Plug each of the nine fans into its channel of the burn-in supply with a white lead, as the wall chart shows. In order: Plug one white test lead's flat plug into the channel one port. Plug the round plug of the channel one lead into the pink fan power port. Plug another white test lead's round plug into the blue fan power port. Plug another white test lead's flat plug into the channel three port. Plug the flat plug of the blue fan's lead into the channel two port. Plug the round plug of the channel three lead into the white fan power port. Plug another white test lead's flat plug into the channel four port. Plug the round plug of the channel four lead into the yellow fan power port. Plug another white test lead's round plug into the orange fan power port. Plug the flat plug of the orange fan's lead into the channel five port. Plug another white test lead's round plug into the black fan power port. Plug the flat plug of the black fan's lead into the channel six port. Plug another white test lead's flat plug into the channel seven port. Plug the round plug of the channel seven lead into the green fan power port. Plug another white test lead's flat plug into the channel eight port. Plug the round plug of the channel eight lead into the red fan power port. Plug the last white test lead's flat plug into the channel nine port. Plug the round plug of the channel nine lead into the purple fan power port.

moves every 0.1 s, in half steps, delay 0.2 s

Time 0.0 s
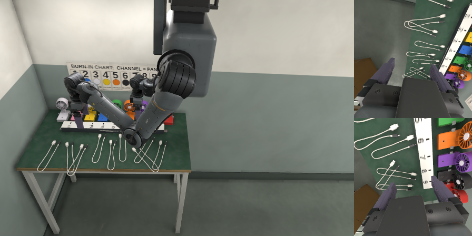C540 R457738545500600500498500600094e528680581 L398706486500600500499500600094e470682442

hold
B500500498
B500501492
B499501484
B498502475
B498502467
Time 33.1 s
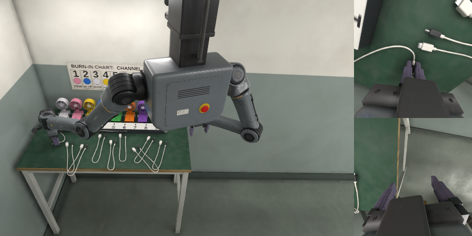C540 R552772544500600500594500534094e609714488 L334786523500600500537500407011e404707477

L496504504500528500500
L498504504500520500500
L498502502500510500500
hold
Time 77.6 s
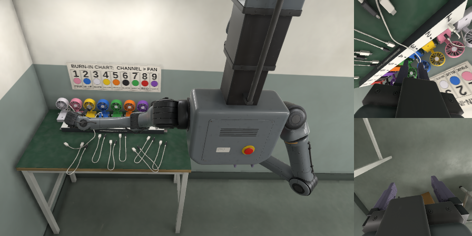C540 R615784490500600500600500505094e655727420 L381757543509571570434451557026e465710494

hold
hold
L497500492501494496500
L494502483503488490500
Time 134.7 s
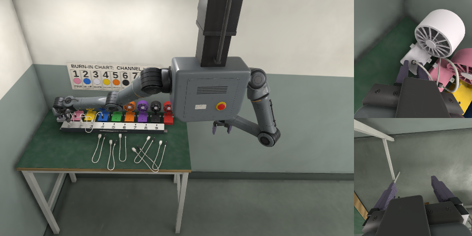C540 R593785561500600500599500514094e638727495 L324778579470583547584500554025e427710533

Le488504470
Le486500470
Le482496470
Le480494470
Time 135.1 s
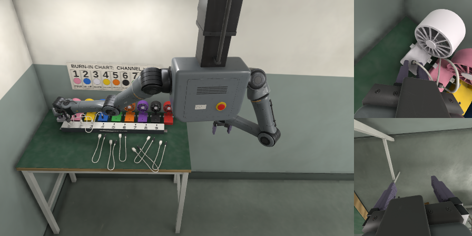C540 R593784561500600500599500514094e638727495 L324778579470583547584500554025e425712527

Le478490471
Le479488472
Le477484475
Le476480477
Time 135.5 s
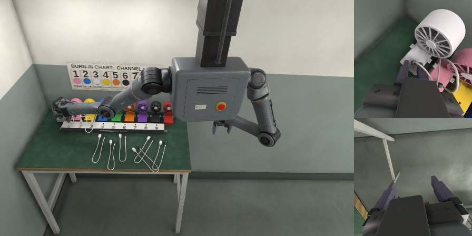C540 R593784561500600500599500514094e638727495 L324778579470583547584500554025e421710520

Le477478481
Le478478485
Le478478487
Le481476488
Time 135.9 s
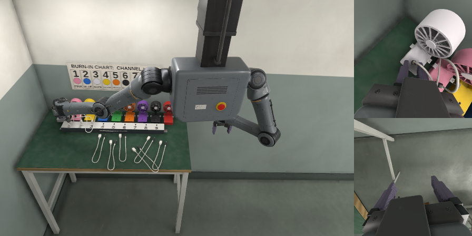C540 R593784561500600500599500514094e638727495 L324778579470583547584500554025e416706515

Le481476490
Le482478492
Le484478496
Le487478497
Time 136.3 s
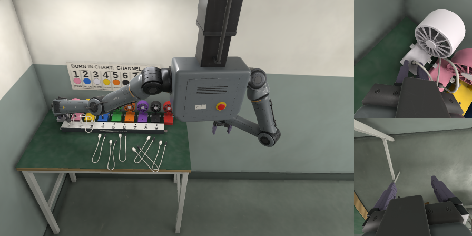C540 R593784561500600500599500514094e638727495 L324778579470583547584500554025e411701513

Le487480497
Le486482495
L503484497
L506460492e492494451
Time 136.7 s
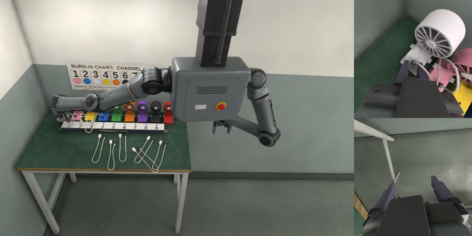C540 R593785561500600500599500514094e638727495 L324778579470583548584500553025e408697512

L509434485e487484433
L510408481
L513414480501498498500
L515442480505496495500
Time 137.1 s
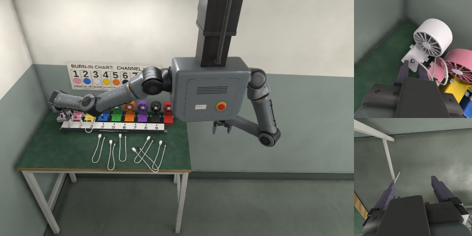C540 R593784561500600500599500514094e638727495 L326769577470583547584500554025e406694502

L517472479508490490500
L519488479510482483500
L520494481511478479500
L520494481513478478500
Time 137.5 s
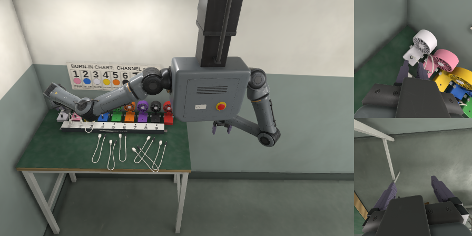C540 R593784561500600500599500514094e638727495 L329756573471582549582495557025e405692490

L522496480513476480500
L524498481513476480500
L526498481511478479500
L526496481511478479500
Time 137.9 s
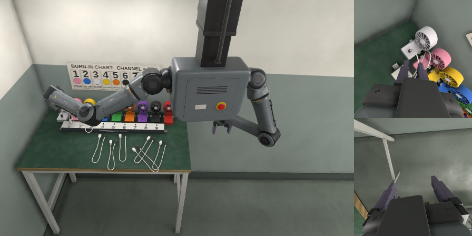C540 R593784561500600500599500514094e638727495 L334754568475582552568477569025e408696485

L524494481513476480500
L526498481513476480500
L529498482512478481500
L529496482513478480500
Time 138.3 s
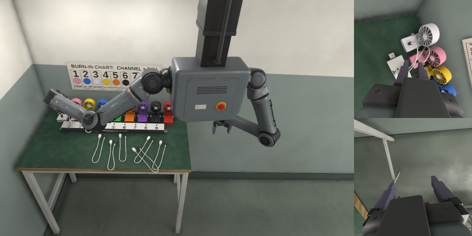C540 R593784561500600500599500514094e638727495 L340753564478580555550460577025e413702481

L529498482513478478500
L532500481511478479500
L533498483512476481500e530524482
L533500483513476480500e528516472
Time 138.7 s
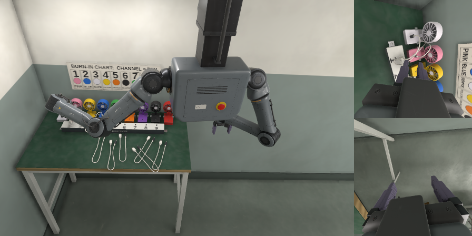C540 R593784561500600500599500514094e638727495 L346753560481578560528446579025e419708477

L533500483513478480500e527510466
L535498483513478478500e529514470
L537498484513478478500e534516473
L537500484513478480500e535512468
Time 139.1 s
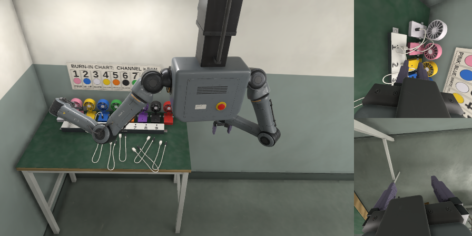C540 R593784561500600500599500514094e638726495 L354752556481575563505436577025e426712471

L531500486510480483500e531508469
L526498489507484486500e523504476
L516498496506492492500e514502484
L506498499503498497500
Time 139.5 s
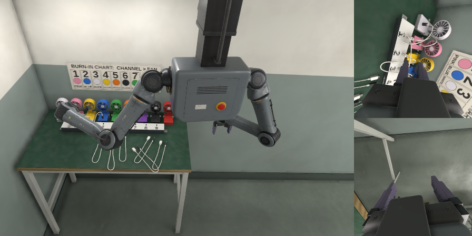C540 R593785561500600500599500514094e638727495 L362752552481572567482430569025e434715465

hold
hold
hold
L498502500
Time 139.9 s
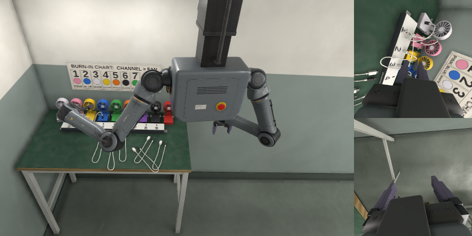C540 R593784561500600500599500514094e638727495 L364752552481571568476429567025e435715463

B499499499
L496500501 B498499498
L494500500500498500500 B497498498
L490500501 B495497497
L490500501 B494497497
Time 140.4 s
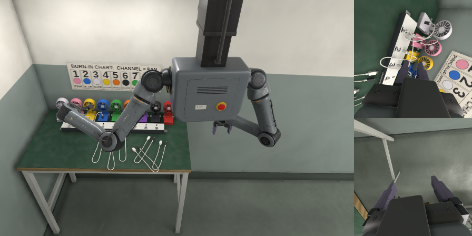C540 R593784560500600500599500514094e639727494 L364752552482571568477429567025e435715463

L490500501500498500500 B494496496
L484498502 B493496495
L484500502500498500500 B492495494
L481500499 B491495494
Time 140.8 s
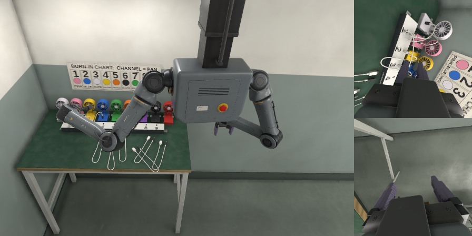C540 R596785557500600500599500513094e640727491 L364752552481571568476429567025e435715463

L481500499500496500500 B490494494
L480500502 B489494493
L478500502500496500500 B489493492
L476500503 B488493492
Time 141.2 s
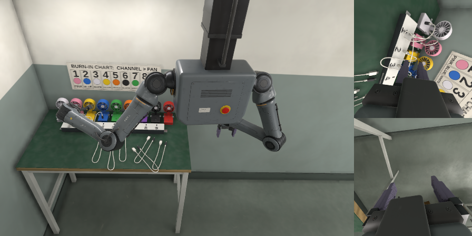C540 R600784553500600500599500511094e643727486 L363752552481571568476429567025e435714462

L477500501500496500500 B487493492
L475500499 B487492491
L473500500500496500500 B487492491
L474500504500496500500 B486492491
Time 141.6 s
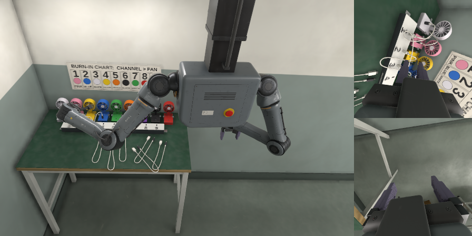C540 R605784547500600500600500508094e646727478 L363752552481571568476429567025e435713462

L473500502500496500500 B486492491
L472500499500496500500 B486492490
L473500501500496500500 B486492490
L472498504498496501500 B486491490
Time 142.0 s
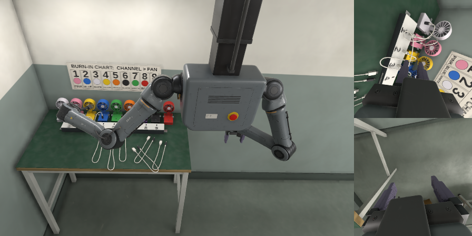C540 R611784539500600500600500505094e650727470 L363752552482571568476429567025e436711462

L473500501498496501500 B486491491
L473500502500496500500 B486492491
L475502501500496500500 B486492491
L473498502501496502500 B487492491
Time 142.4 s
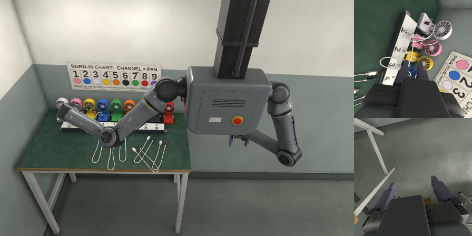C540 R617784531500600500600500502094e654727460 L364752552482571568476430567025e436708462

L475500501500496500500 B487493491
L476500503500496500500 B487493492
L475498502 B488493492
L478500500500498500500 B489493492
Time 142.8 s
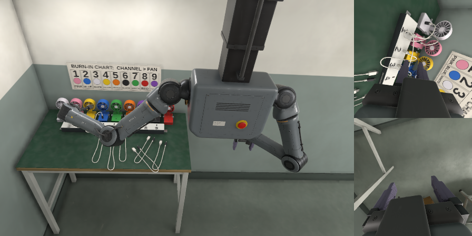C540 R622784524500600500600500499094e657727452 L364752552482571568476430567025e437706463

L481500502500496500500 B490494493
L481500502 B490494494
L483500501500498500500 B491495494
L485498500500498500500 B492495494
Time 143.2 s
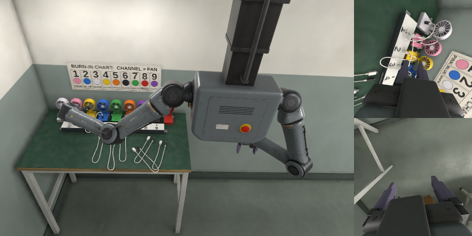C540 R626784517500600500600500497094e660727444 L364752552481571568476429567025e437704463

L485500500500498500500 B493496495
L487500501500498500500 B494496496
L489500501 B495497497
L492498502500498500500 B496498497
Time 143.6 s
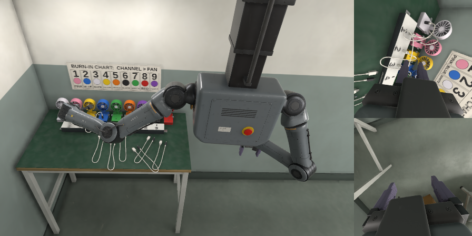C540 R629784513500600500600500496094e661727439 L364752552482571568477429567025e438702463

L492498502 B497498498
B498498499
hold
hold
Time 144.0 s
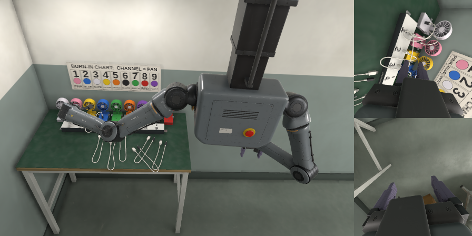C540 R630784510500600500600500494094e662727436 L363752552482571568476430567025e438701464

hold
hold
L500502500
hold
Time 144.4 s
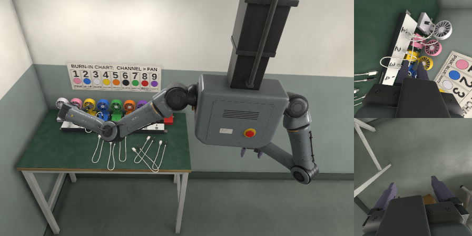C540 R631784509500600500600500494094e662727436 L364752552482571568476430567025e438701464

hold
hold
R500496500 L500502500
R500488500e500488500 Le501492502
R500480500e495478498 Le503482505
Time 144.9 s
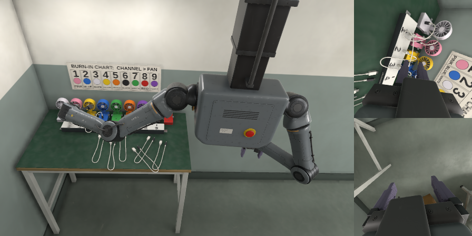C540 R631784509500600500600500494094e663727436 L364752552482571568476430567025e438701464

R500474500e495472498 Le503476505
R500472500e497472499 Le503476505
R500474500e500472500 L500500500e503478507
R500480500e498478501 Le503482505
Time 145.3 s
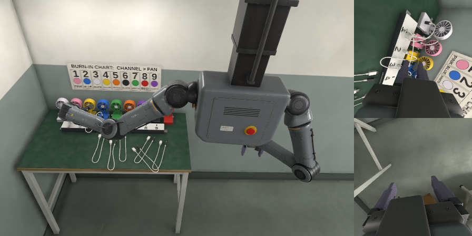C540 R631780509500600500600500494094e663722436 L364752552482571568476430567025e438697465

R500488500e500488500 L500498500
hold
hold
R500500500
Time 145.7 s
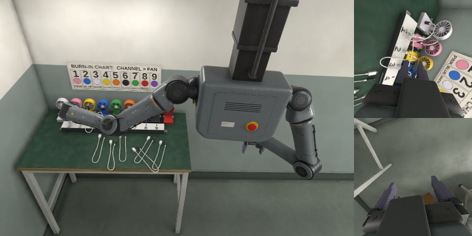C540 R631776510500600500600500494094e662718436 L364752552482571568476429567025e439693466

hold
hold
Le506510508
Le516524524
L500500500e521530534
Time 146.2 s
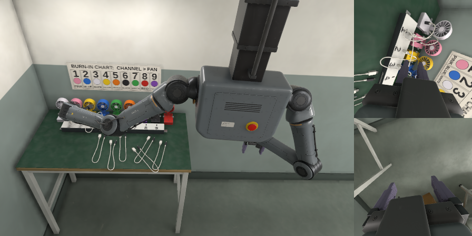C540 R631776509500600500600500494094e662718436 L364752552482571568476430567025e439693466

Le523528538
Le523524540
Le524522542
Le522520542
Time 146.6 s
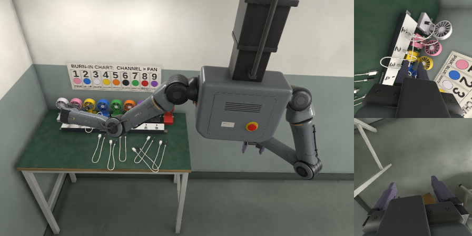C540 R631776509500600500600500494094e663718436 L364752552482571568476429567025e443699472

Le523518544
Le523516544
hold
Le506504513
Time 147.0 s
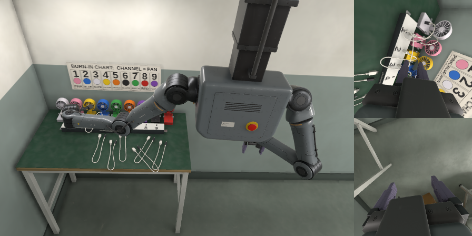C540 R631776509500600500600500494094e662718436 L364752552482571568476429567025e448704482

L497500499
hold
hold
L505500497502496495500
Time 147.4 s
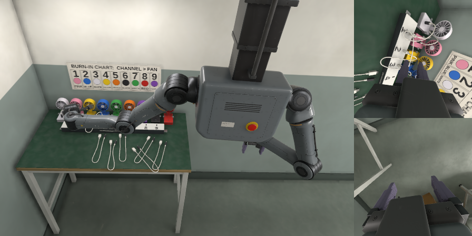C540 R631776509500600500600500494094e663718436 L364752552482571568476430567025e450705486

L512500497503492488500
L518504496507486481500
L524504495509482476500
L526506494508482474500
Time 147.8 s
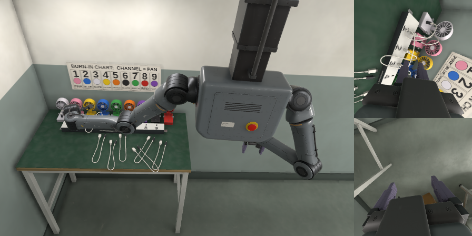C540 R631776509500600500600500494094e663718436 L365752551483571568471430565025e451705486

L524508495508482474500
L524510495508482474500
L526514494508482474500
L526516494509482473500
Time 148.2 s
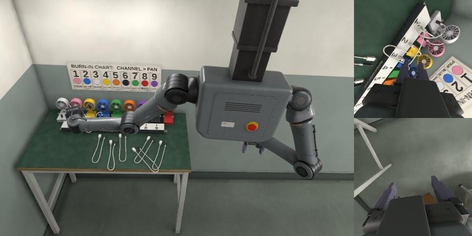C540 R631776509500600500600500494094e663718436 L370753550486569571449434555025e455708489

L524516495509482473500
L524518495508482474500
L524518495508482474500
L524520495508482474500
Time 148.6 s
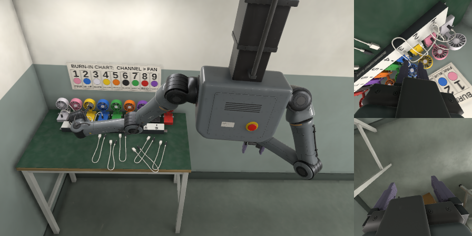C540 R631776509500600500600500494094e663718436 L375756549490567573432441544025e458710491

L524522495508482474500
L524524495508482474500
L524526495509482473500
L523526493509482473500
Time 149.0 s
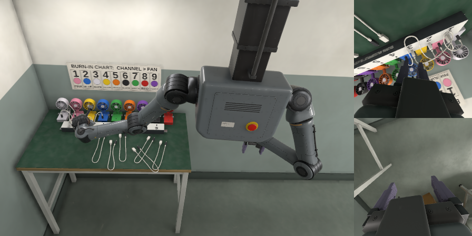C540 R631776509500600500600500494094e663718436 L381761548492564577414457528025e462712493

L525526492508482474500
L526528494508482474500
L524530495509482476500
L522536494509482476500
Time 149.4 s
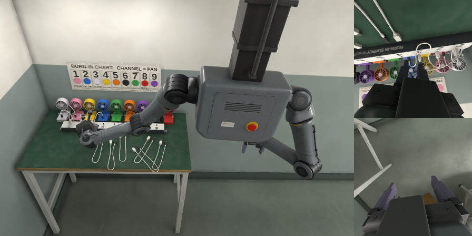C540 R631776509500600500600500494094e663718436 L387767547494560580404474512025e465714494

L522542494508482474500
L517538494506486480500
L514530496505490487500
L505518497501494493500
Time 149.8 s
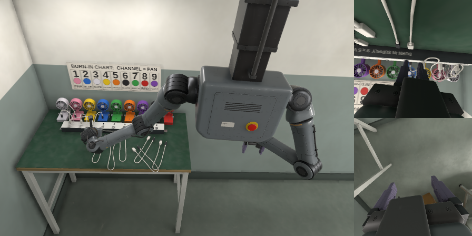C540 R631776509500600500600500494094e663718436 L391773546494556583400490499025e469716494

L502506499
hold
hold
L498510501500500500497
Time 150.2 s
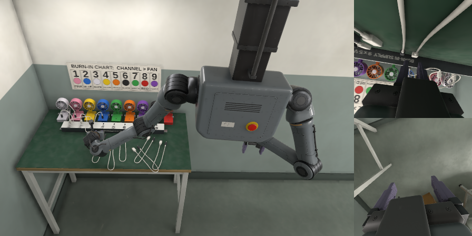C540 R631776509500600500600500494094e663718436 L394779545493555584400500492025e470717493

L498520501
L499522498500500500507
L499522498
L499514498
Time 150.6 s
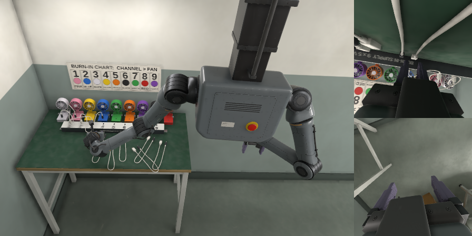C540 R631776509500600500600500494094e663718436 L393781545494555584400500492025e469717492

hold
hold
hold
hold
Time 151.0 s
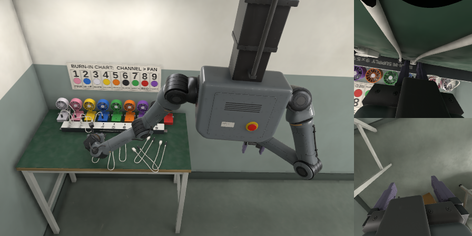C540 R631776509500600500600500494094e663718436 L393784545493555584400500492022e468717490

hold
L500500500500500500478
hold
hold
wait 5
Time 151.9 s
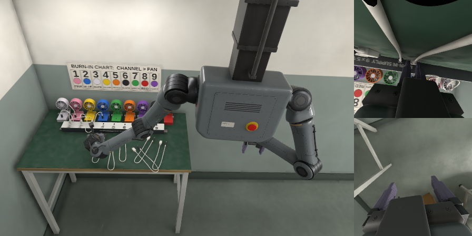C540 R631776509500600500600500494094e663718436 L393784545493555584400500492015e469717491

L504490500496496500500
L509480500491488500500
L514474502486482498500
L518472500482476495500
L519478498486472493500
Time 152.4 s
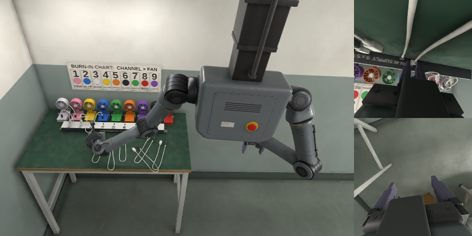C540 R631776509500600500600500494094e663718436 L395781544489559580401500486015e474719495

L523486498488472493500
L527490496489472490500
L531490496489470490500
L533492495488470493500
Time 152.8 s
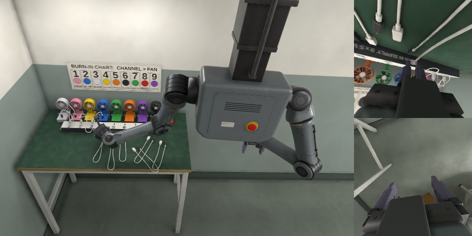C540 R631776509500600500600500494094e663718436 L399777544478567570405502469015e492721505

L533494495488472493500
L532496493489472492500
L532496493489470492500
L532496493487470491500
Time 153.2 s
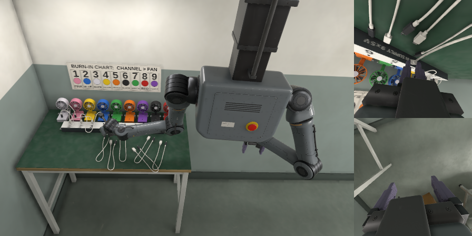C540 R631776509500600500600500494094e663718436 L407775543468576556416505446015e510722506

L532496493487472491500
L528496493489470490500e519516433
L526496494489470490500e502516435
L523496493487470491500e484514443
